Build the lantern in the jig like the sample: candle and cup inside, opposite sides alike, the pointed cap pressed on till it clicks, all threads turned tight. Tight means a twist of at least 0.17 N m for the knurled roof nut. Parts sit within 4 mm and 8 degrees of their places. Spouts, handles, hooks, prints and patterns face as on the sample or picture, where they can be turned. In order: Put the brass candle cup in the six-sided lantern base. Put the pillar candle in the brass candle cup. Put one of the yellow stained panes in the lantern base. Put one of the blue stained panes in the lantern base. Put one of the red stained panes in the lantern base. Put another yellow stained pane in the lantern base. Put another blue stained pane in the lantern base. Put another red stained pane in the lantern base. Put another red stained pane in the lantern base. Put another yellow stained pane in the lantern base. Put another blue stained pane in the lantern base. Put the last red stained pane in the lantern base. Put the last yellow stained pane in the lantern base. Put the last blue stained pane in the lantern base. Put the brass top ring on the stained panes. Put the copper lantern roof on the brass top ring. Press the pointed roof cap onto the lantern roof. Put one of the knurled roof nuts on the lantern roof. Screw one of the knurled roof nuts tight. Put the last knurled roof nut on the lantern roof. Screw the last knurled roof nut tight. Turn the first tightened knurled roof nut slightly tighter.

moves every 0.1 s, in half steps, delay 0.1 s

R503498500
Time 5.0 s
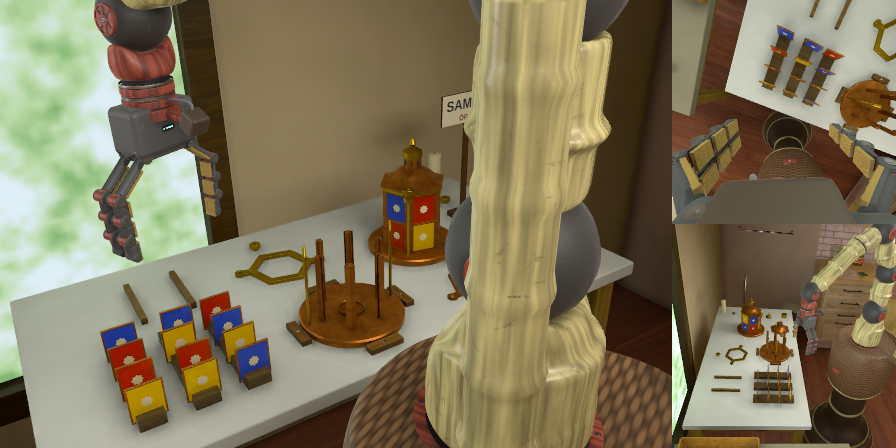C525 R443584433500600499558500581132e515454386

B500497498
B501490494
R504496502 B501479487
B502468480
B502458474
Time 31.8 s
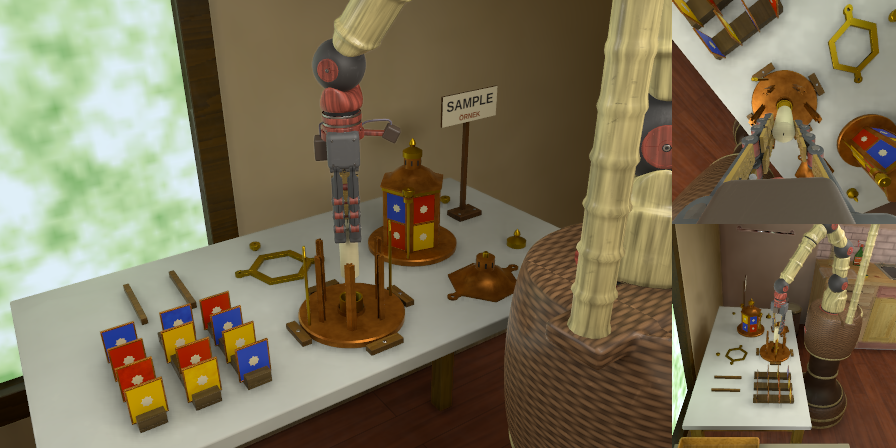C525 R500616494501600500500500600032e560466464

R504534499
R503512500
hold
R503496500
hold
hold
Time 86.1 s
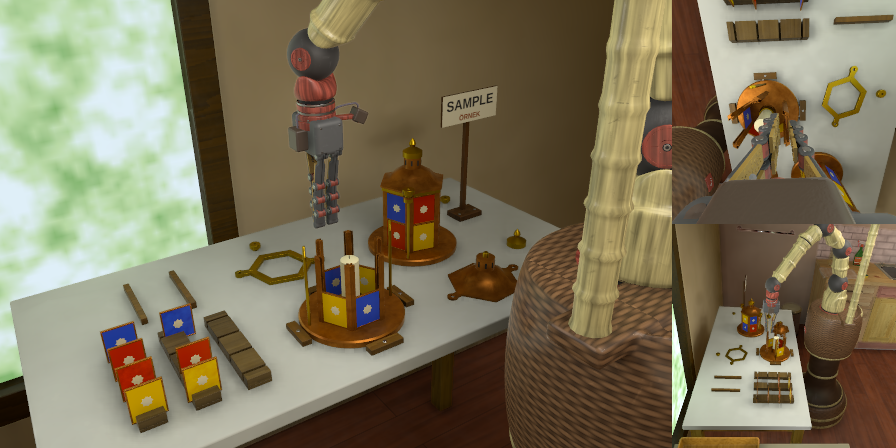C525 R485608499500600500450499586020e556468465

R416490421
R417500422
R418508424
R420516423
R420526423
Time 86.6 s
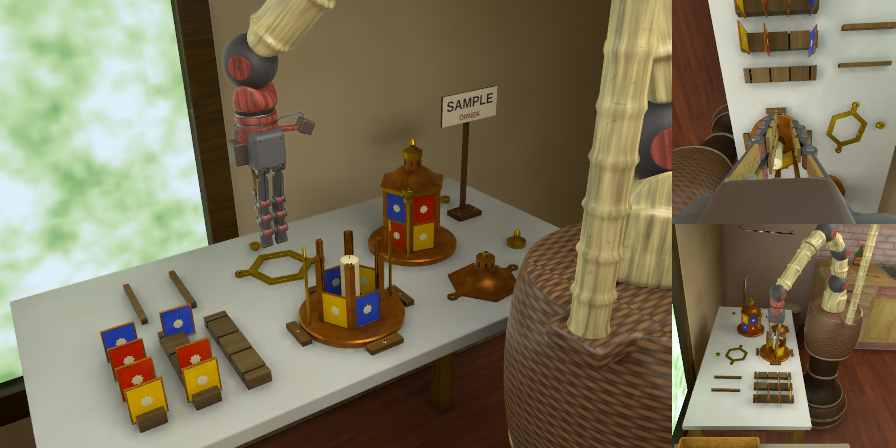C525 R463609479501600501450500586021e543474458

R418534424
R420542427
R426550431
R434562435
R442572443
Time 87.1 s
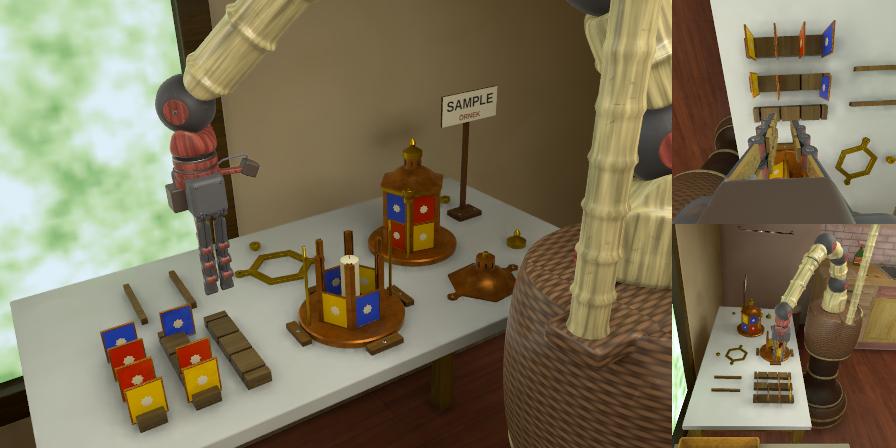C525 R444621460501600501450500586021e526487451

R457582460
R474582475
R490570490
R500550497
R504528502
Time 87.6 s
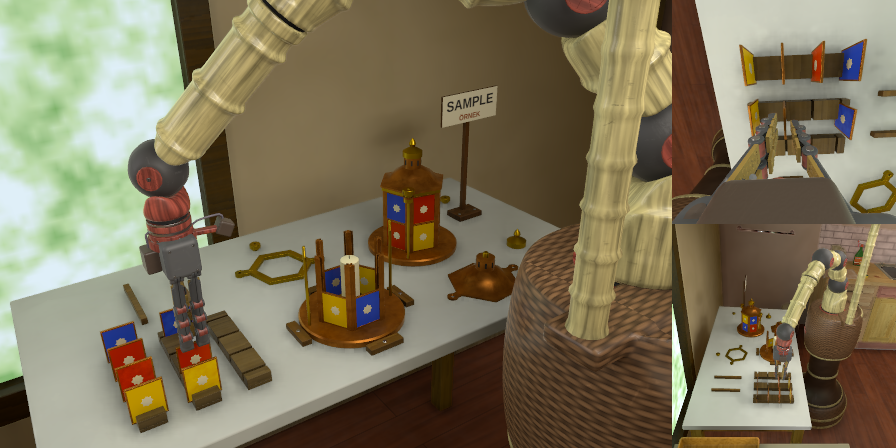C525 R437640454501600500450500586021e516500448

R503512500
R503504500
hold
hold
hold
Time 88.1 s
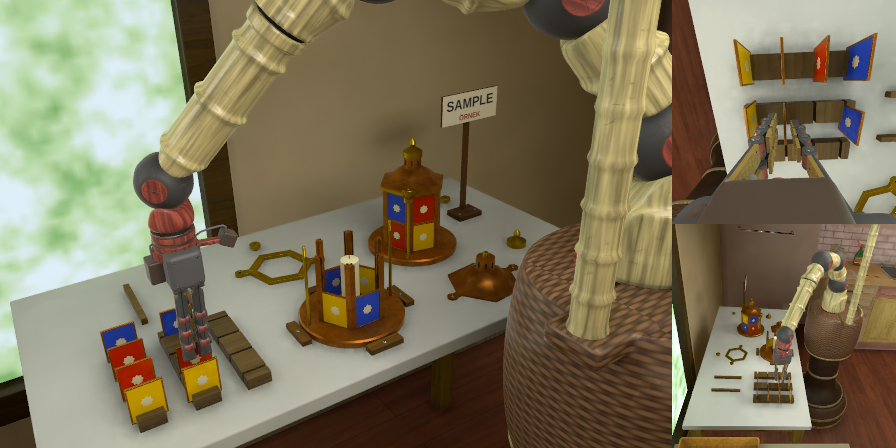C525 R437642454500600500450500586021e515502448

R503496500500500500479
R503498500
hold
hold
R502496499
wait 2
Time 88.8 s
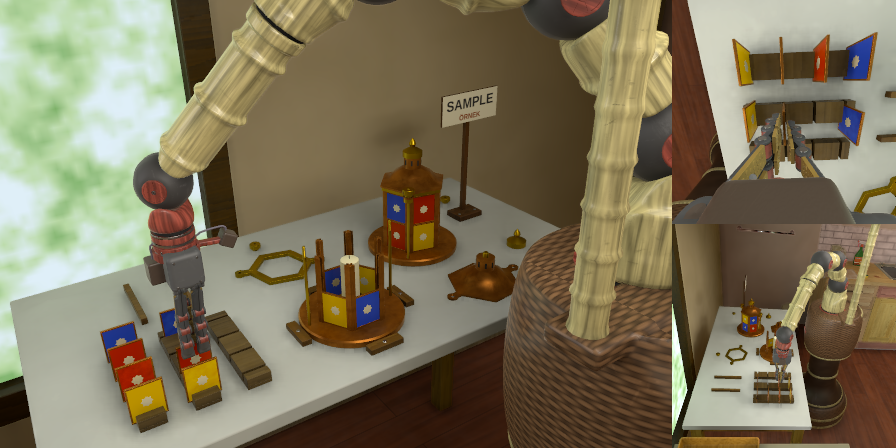C525 R437642454500600500450500586003e515502448

hold
hold
hold
R503490500
R503480500
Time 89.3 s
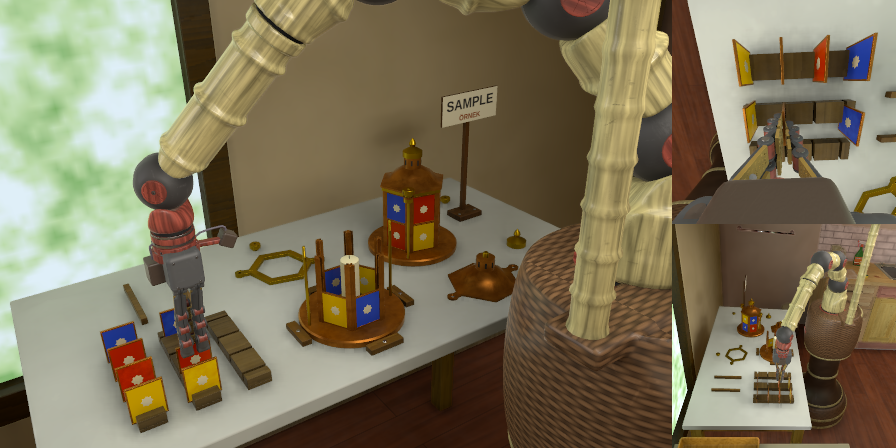C525 R437642454500600500450500586003e515502448

R503460500
R504442499
R512426506500498500500
R522422513500494500500
R536424525500486500500
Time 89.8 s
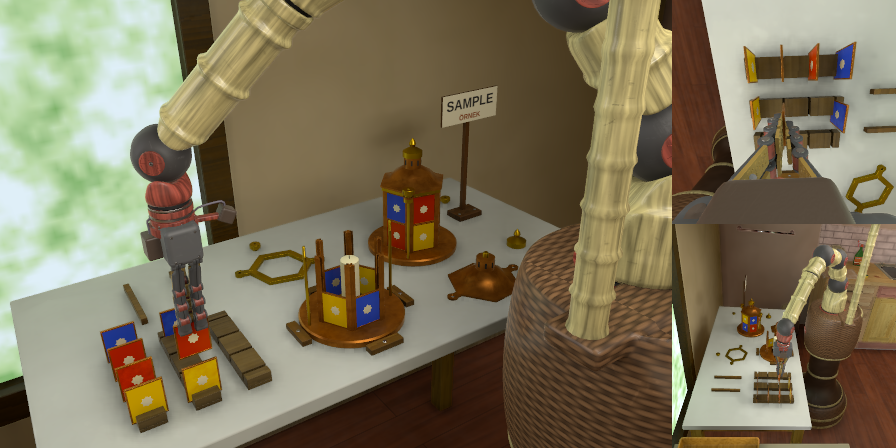C525 R438628456500600500448500585003e521492449

R546430535500476500500
R555434544500466500500
R561438544500460497500
R562440546500460497500
R562444546500458497500
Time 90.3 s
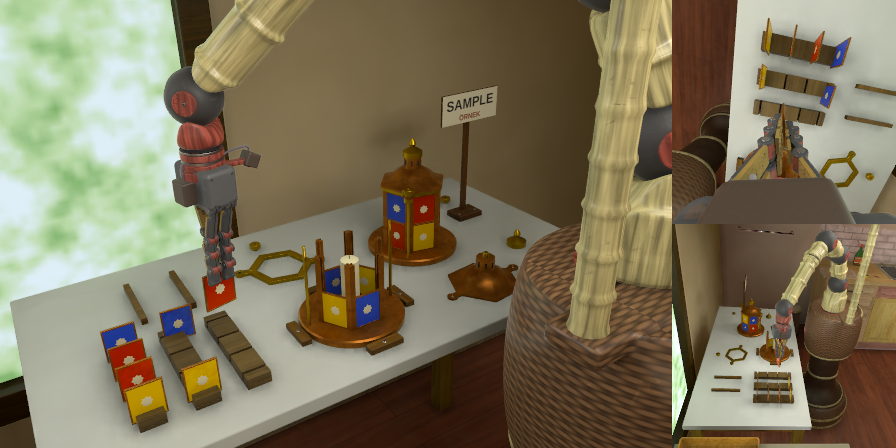C525 R452612466499600500426500567003e535479453

R563448548502458499500
R566450548502458499500
R567452550502458499500
R568454551502458499500
R570460553500458497500
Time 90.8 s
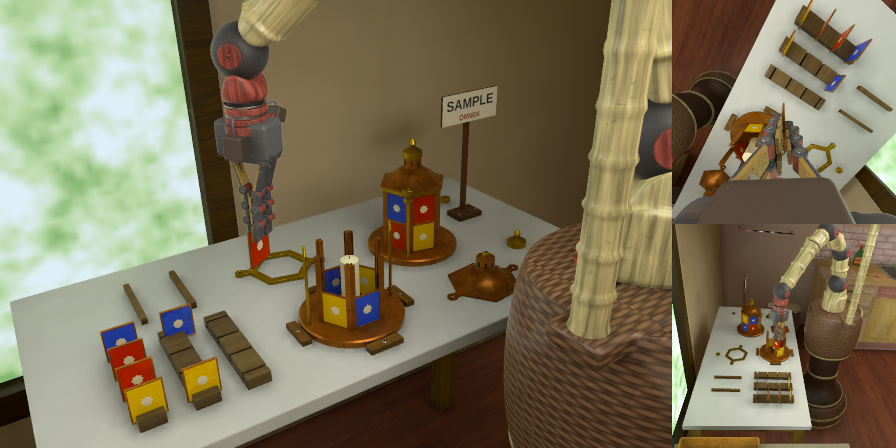C525 R468601479499600500407499536003e550469456

R570466553500460497500
R571476554502462499500
R571490554502464499500
R560512543502470499500
R543534530502480499500
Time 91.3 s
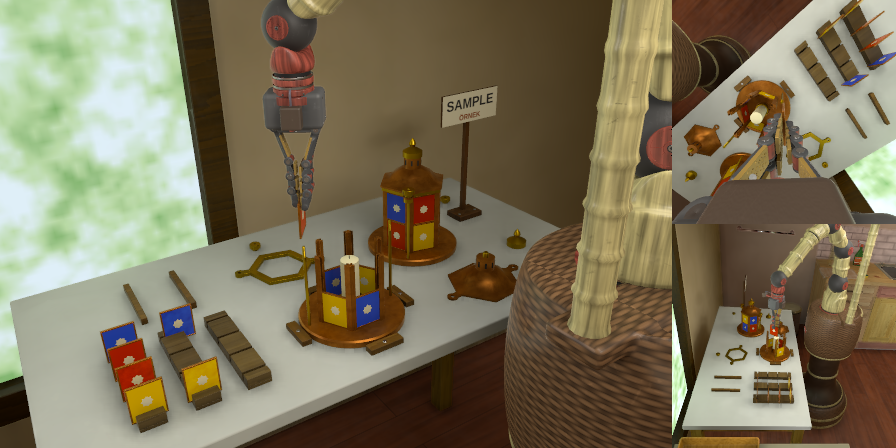C525 R484597492499600500400499504003e561464460

R521538514502490499500
R506528505
R502512499
hold
hold
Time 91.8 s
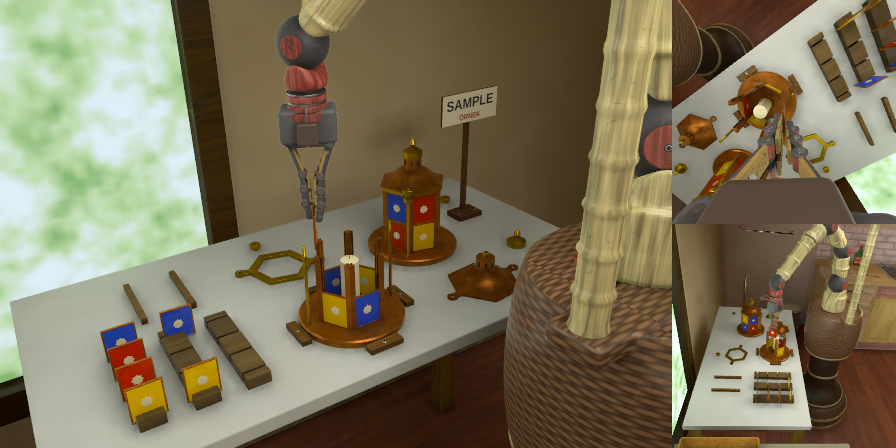C525 R486604494500600500400500500003e559466462

hold
R504498499
hold
hold
hold
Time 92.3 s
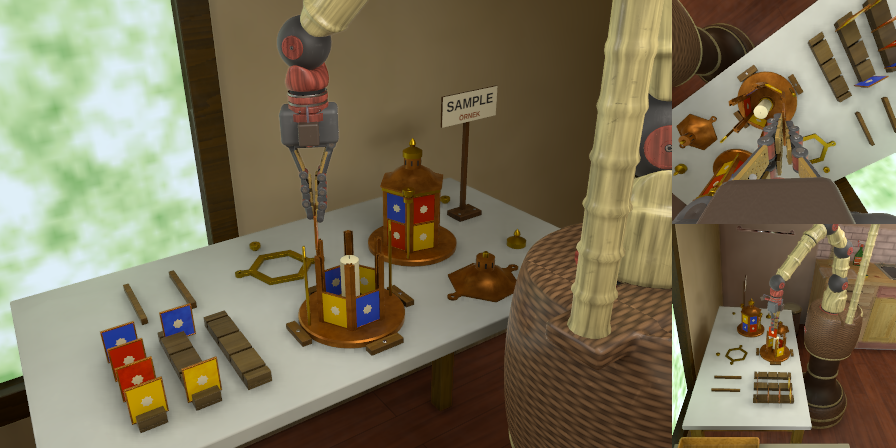C525 R487604494500600500400500500003e559466462

R503504500
R503514500
R503518500
R503514500
R502506499
hold
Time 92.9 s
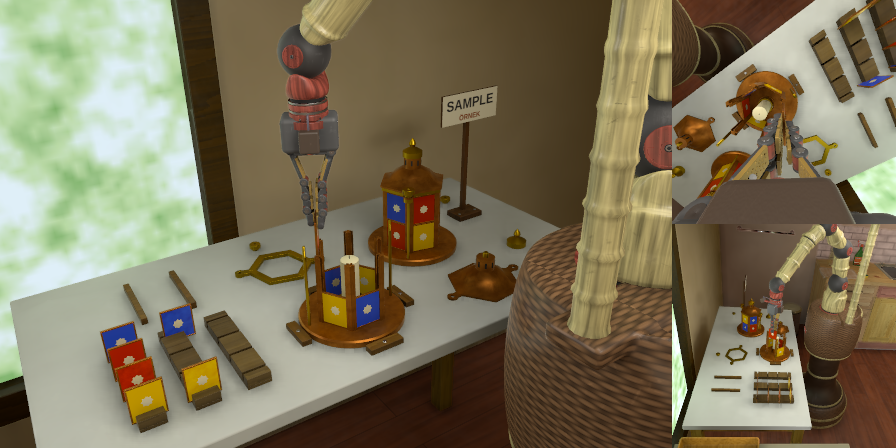C525 R487608495500600500400500500003e557467463

hold
hold
hold
R503512500
R503530500
R503558500
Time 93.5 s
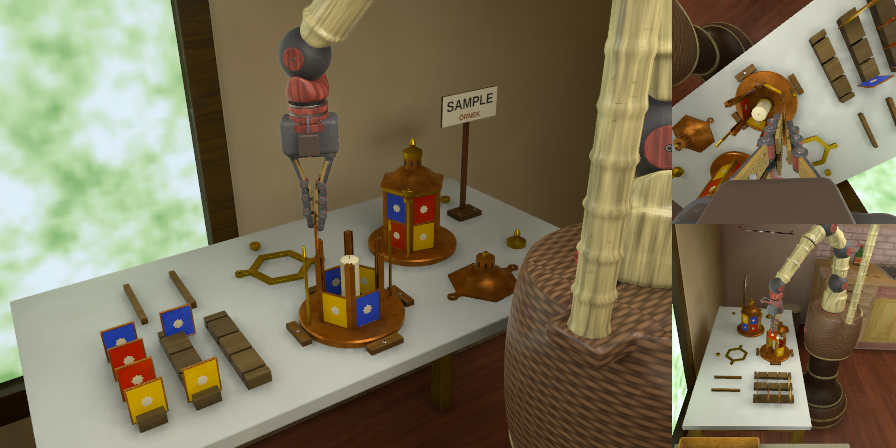C525 R487610495500600500400500500003e556469463

R502578499
R503590498
R503590498
R503580498
R503566498500500503510
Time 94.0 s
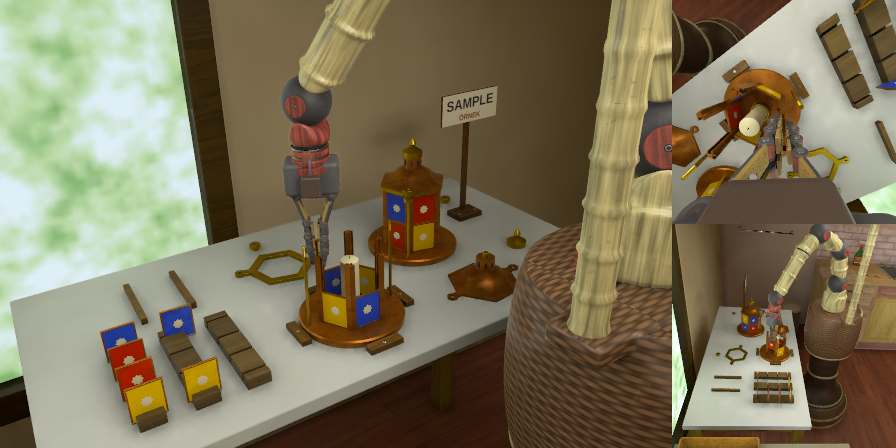C525 R486631495501600500400501500003e544480468

R503542498500500503508
R503524498
R503508498
hold
R503498500
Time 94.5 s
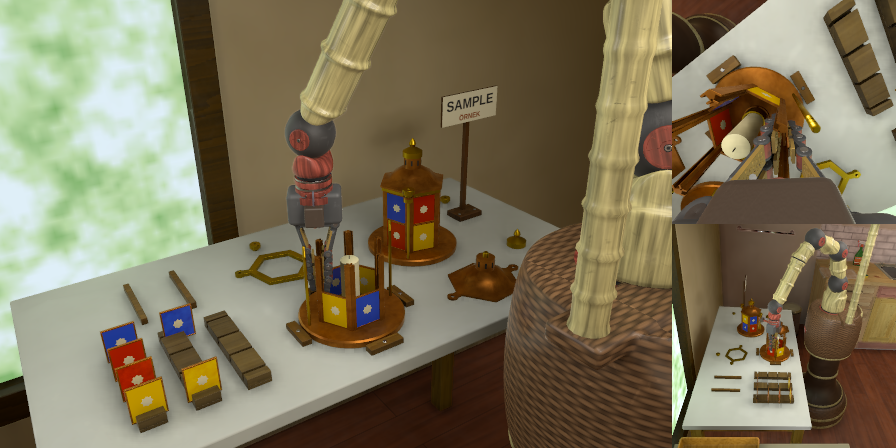C525 R487640494500600500400500500014e541484470

hold
hold
hold
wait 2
R502494499
R502482499
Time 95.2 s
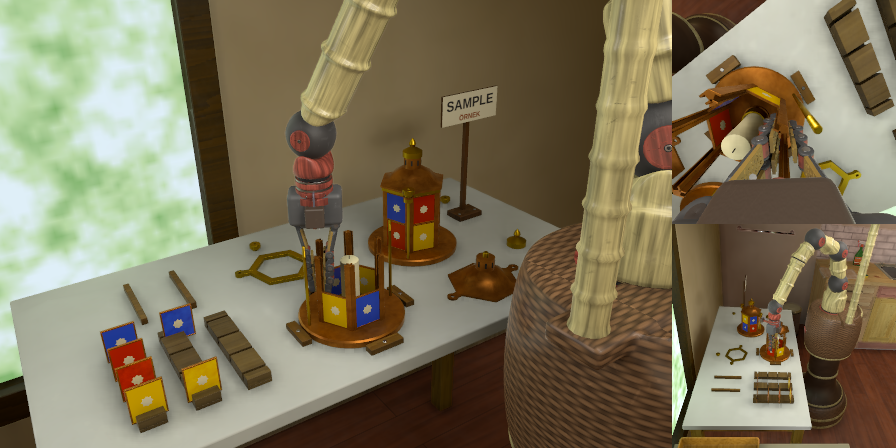C525 R487640495500600500400500500014e541484470

R503462500
R503432500
R504406499
R500390497
R496388495499502498507
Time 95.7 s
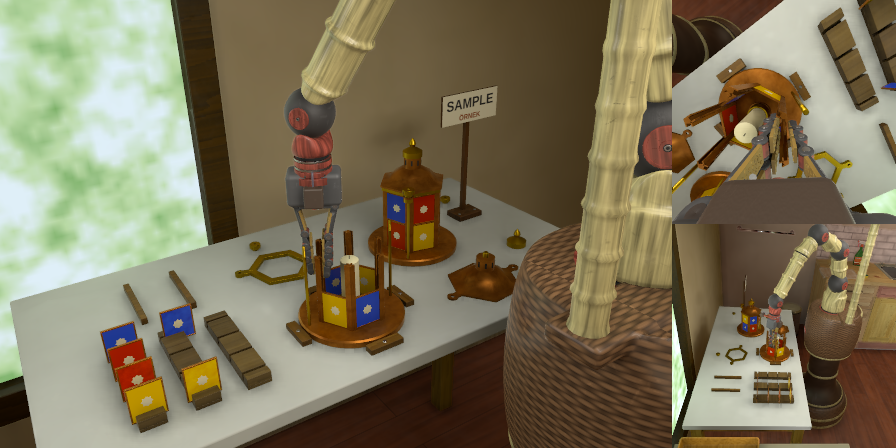C525 R487625495499600500400499500014e550474466

R477402482499506498500
R455422466499514498500
R430450450502522499500
R416474438500530500500
R411496431500536500500
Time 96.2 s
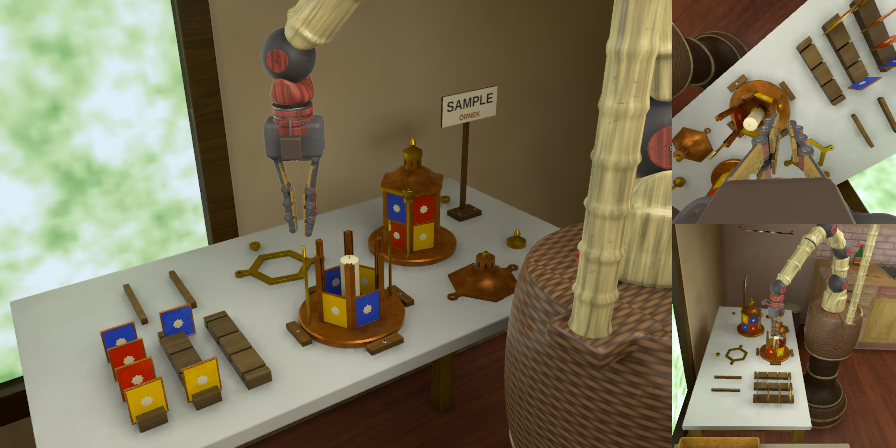C525 R476606487500600501401500511018e551470459

R412506433498540501500
R414516435498542501500
R414522435498542501500
R414528435500542503500
R414532435500542503500
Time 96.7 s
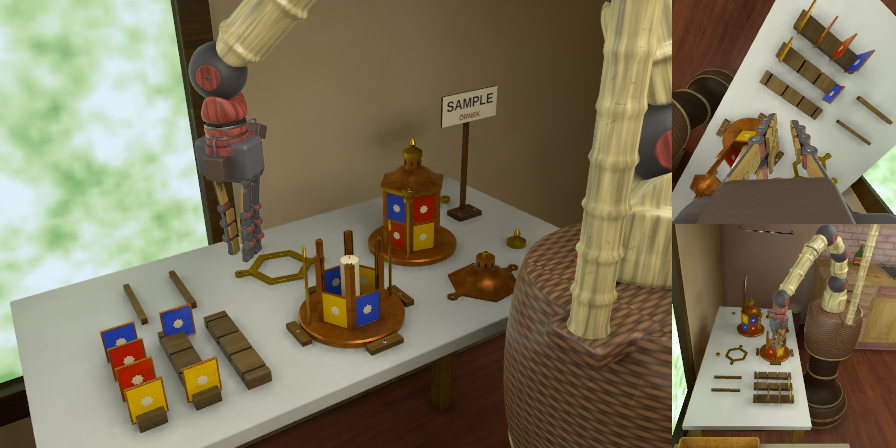C525 R453610470501600500411501545021e534479453

R418538437500542503500
R419542438500542503500
R420544440498542504500
R420548440498540504500
R422554443500536503500
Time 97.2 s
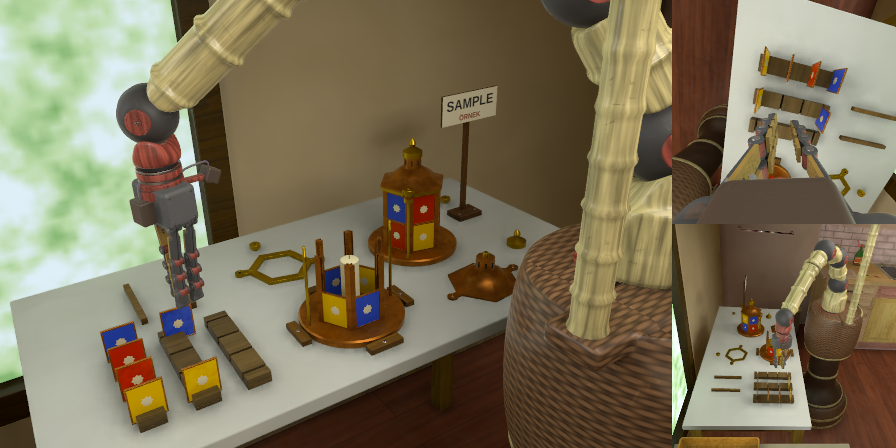C525 R432621454501600500433501574021e518495447

R430560447500530503500
R446562458500520503500
R465558474500512503500
R485550486
R498540497
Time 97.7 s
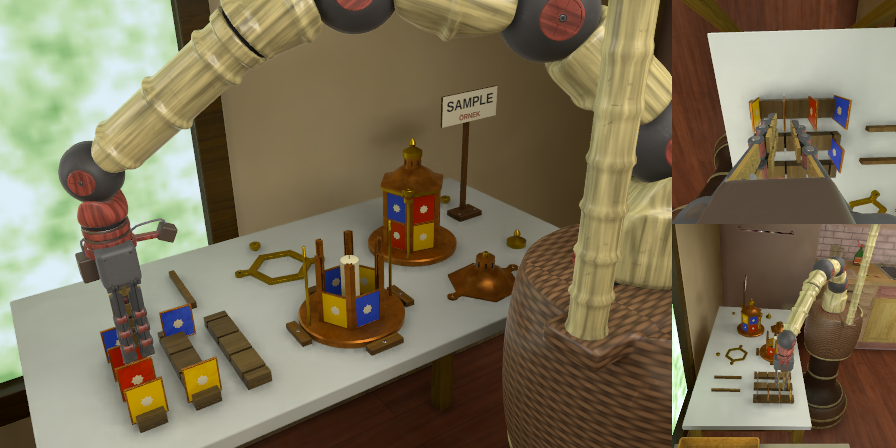C525 R417636443501600500449500586021e506512442

R503524500
R504512502
hold
hold
hold
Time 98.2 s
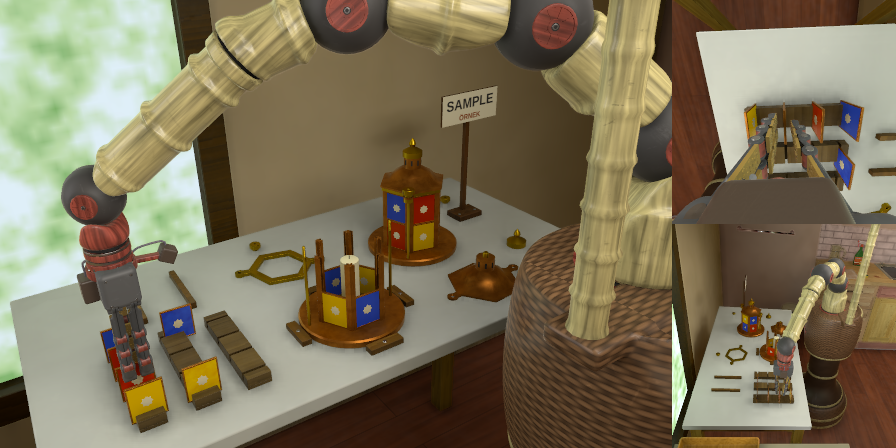C525 R417642443500600500449500586021e506514442

R503498500500500500479
R504500502500502500500
hold
hold
hold
hold
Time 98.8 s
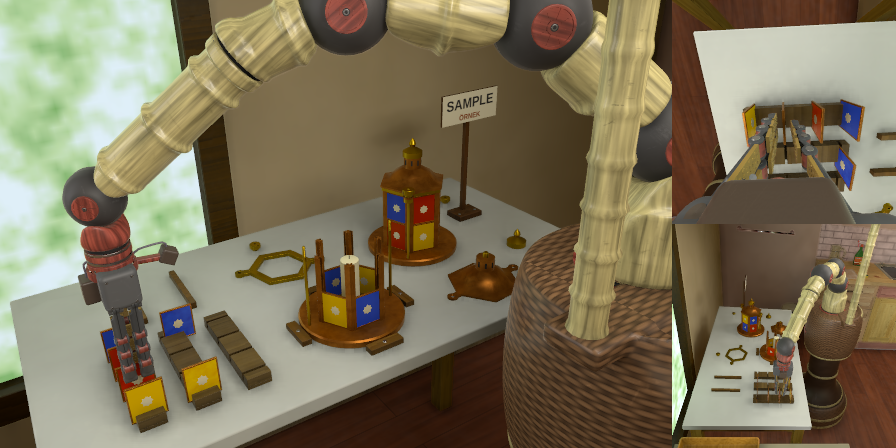C525 R417642443500600500450500587017e505515442

hold
hold
hold
hold
R503490500
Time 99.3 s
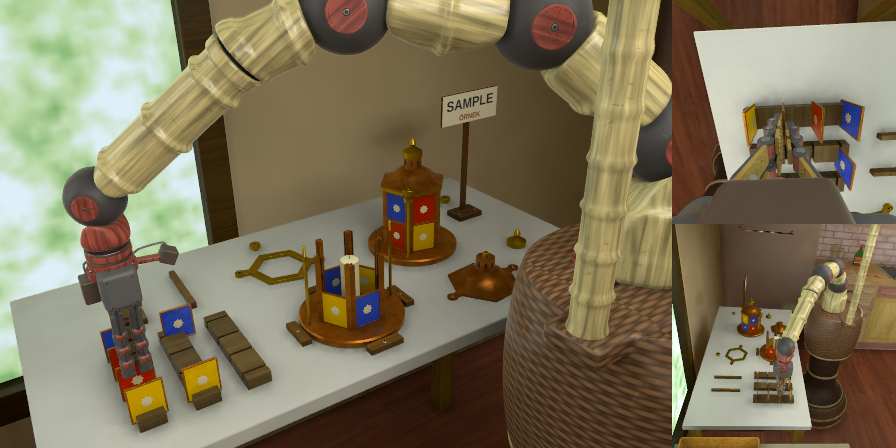C525 R417642443500600500450500587003e505515442

R503480500
R502458499
R504438499
R514424505500502500500
R532426513500506500500
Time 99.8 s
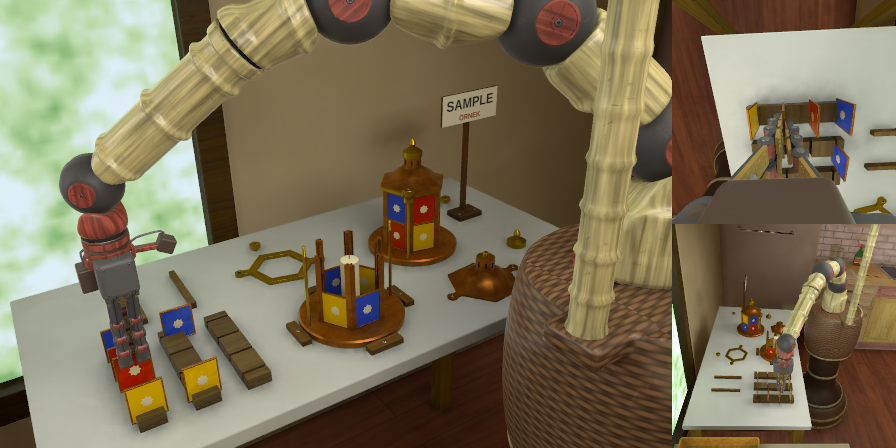C525 R417634443500600500450500587003e509508443

R555426526500516500500
R576426535500524500500
R590428543500534500500
R595434547499538498500
R598440547499542498500
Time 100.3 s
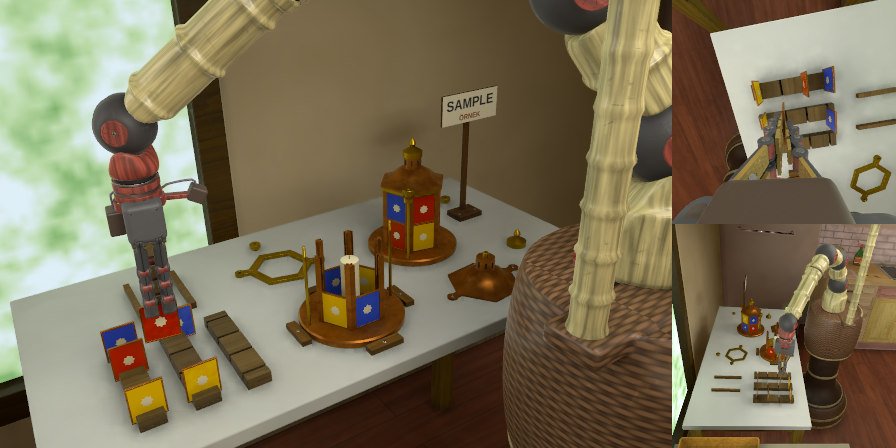C525 R433616451498600500468499595003e525487447

R599444549500542497500
R599448549500542497500
R600450550500542497500
R603454551500542497500
R604456549500542497500
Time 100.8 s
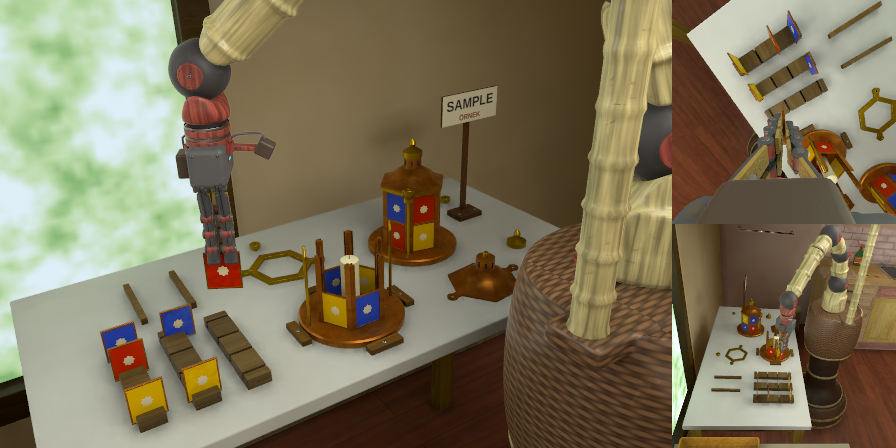C525 R457603464499600500503500600003e545471451

R606460551499542498500
R606468551499542498500
R607480553500542497500
R603492551500538497500
R584514542500528497500
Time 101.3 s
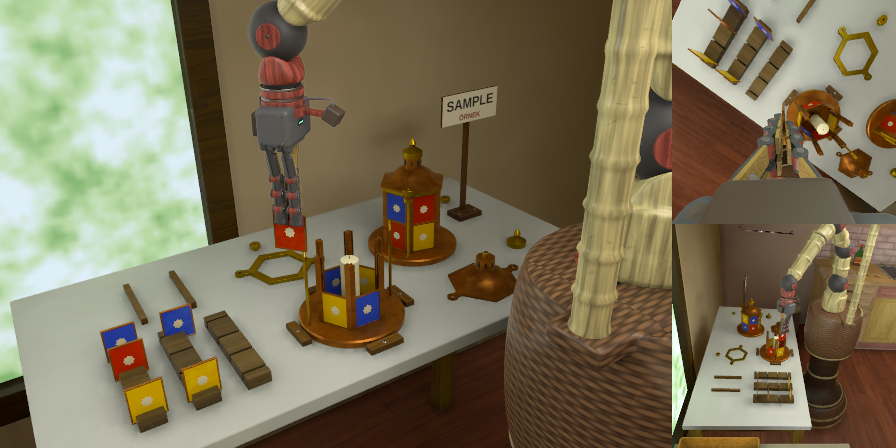C525 R483596477499600500539501592003e565462454

R562532529500520497500
R532540513
R511530504502504499500
R504516499
R504502499
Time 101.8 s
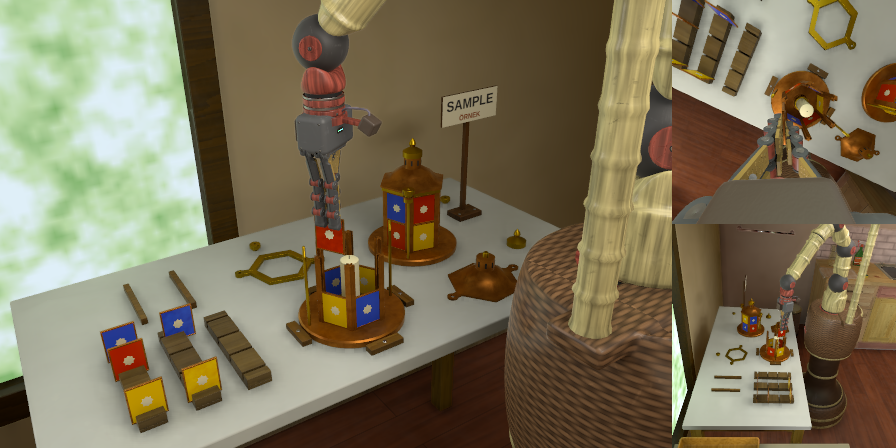C525 R493604483500600500550500587003e565463456

hold
hold
hold
hold
hold
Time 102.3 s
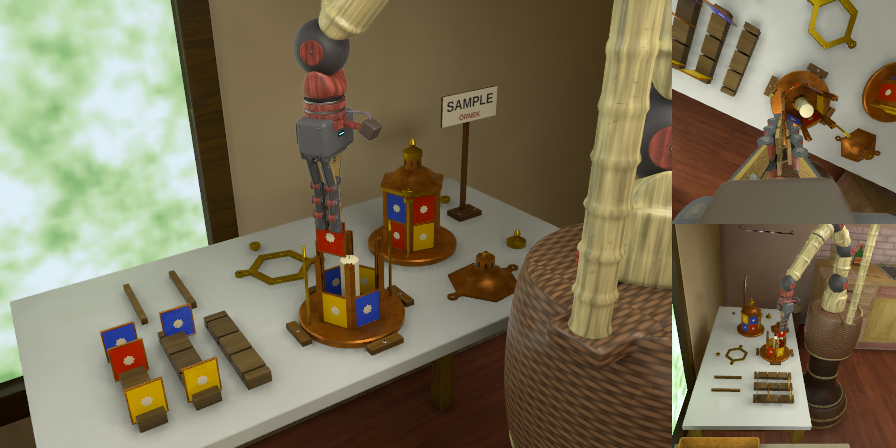C525 R494604483500600500550500587003e566463456

hold
R504506499
R505514496
R505518496
R503514498
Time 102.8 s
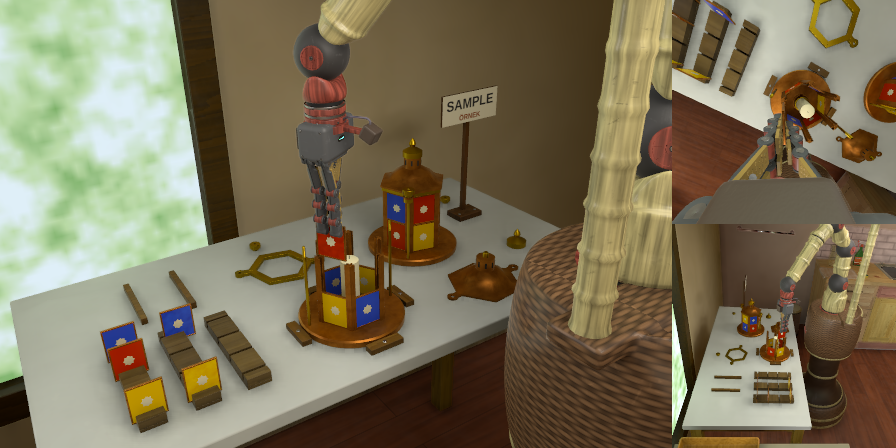C525 R494607482500600500550500587003e564464456

R503508500
R503502500
hold
hold
R502506499
R502520499
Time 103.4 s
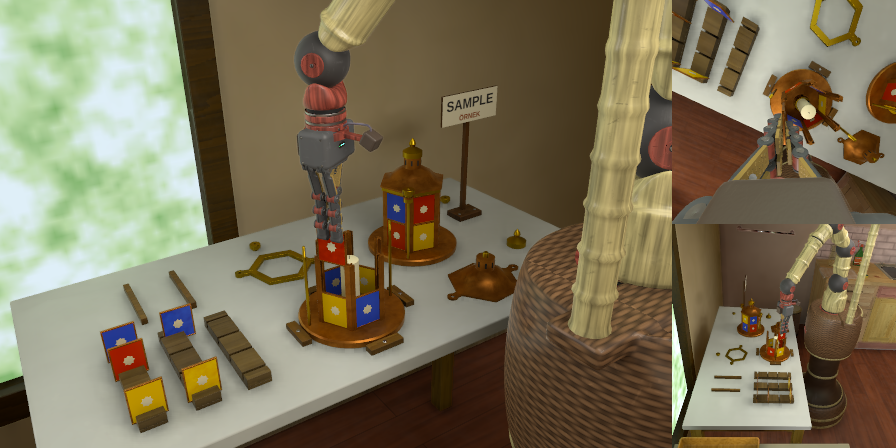C525 R494609482500600500550500587003e563465457

R502540499
R501554502
R501554502
R500544500501500502510
R502528499501500502508
